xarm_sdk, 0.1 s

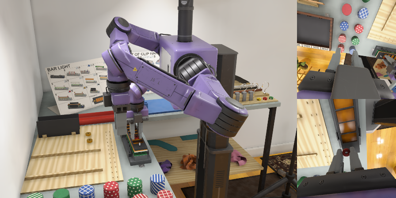R 276 124 947, 0 -1 -100, -99 -12 0, 20. L 349 421 1132, 0 0 -100, 10 -99 0, 32. Base. Camera 378 1251 1540, -13 -93 -36, -99 14 -1
right.set_servo_cartesian([275.6, 124.0, 947.4, -179.9, -0.5, -83.4])
right.set_gripper_position(185)
left.set_servo_cartesian([349.3, 420.8, 1132.4, 179.8, 0.0, 6.0])
left.set_gripper_position(289)
base.move(0.0, 0.0, 0.0)

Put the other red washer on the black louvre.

right.set_servo_cartesian([262.3, 132.3, 935.3, -180.0, 0.1, -83.6])
right.set_gripper_position(0)
left.set_servo_cartesian([349.6, 420.5, 1132.4, 179.8, 0.0, 6.0])
